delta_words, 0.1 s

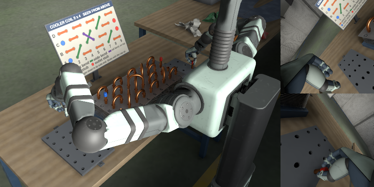R 301 928 1449, 8 99 -7, -75 11 66, 9, tips 11 15 105, 17 35 97, 4 38 98, -8 28 56. L -300 724 800, 0 100 -1, 74 -1 -67, 18, tips 13 -4 104, 16 -35 98, 4 -35 94, -8 -27 57. Base. Camera 1838, 0 63 78, 100 0 0

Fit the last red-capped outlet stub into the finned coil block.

R left 4 up 21 near 3 tipaway 0 close 9t499509499i500499499m500497498r500500501 L right 0 tipaway 0 close 1t500500500i500500500m500500500r500500500 B500500500
